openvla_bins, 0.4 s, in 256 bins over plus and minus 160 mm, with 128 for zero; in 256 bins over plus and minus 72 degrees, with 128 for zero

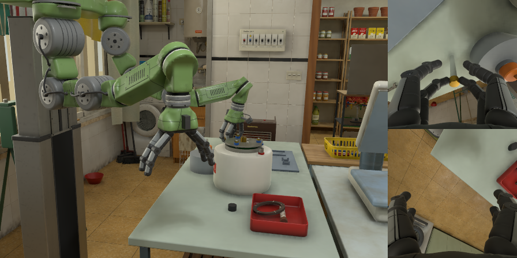R -39 91 869, -1 98 22, 88 -9 46, 126, tips 19 -85 140, 18 85 140, -18 85 140, -18 -85 140. L 164 51 1621, -19 93 30, -70 9 -71, 40, tips 18 28 147, 18 -28 147, -18 -12 143, -18 21 145. Base. Camera 503, 1 -98 -21

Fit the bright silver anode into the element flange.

128 128 128 128 128 128 255 128 128 128 128 128 128 128 128 128 128 128 128 129 130 127 129 127 129 81 128 128 128 128 128 128 128 128 128 128 128 128 128 128 128
